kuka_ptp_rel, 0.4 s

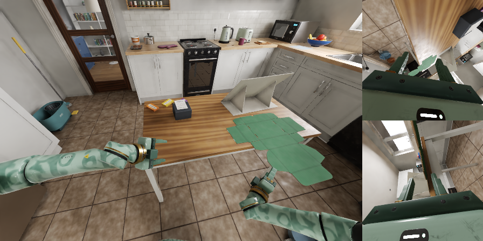R joints 40 43 -96 84 7 -128 90, 453 -402 6, 75 -67 1, 0 -1 -100, 44. L joints 53 56 -74 131 42 -57 -3, 444 116 136, 56 -50 -67, 76 0 64, 70. Torso joints 314. Base. Camera 158 8 595, 73 7 -68, 10 -100 0

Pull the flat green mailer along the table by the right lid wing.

R: PTP_REL {A1 1.42, A2 0.09, A3 -1.15, A4 -1.22, A5 0.11, A6 1.69, A7 -0.10}
R: GRIP(29.9)
L: PTP_REL {A1 0.02, A2 -0.03, A3 0.00, A4 -0.06, A5 0.04, A6 0.01, A7 -0.03}
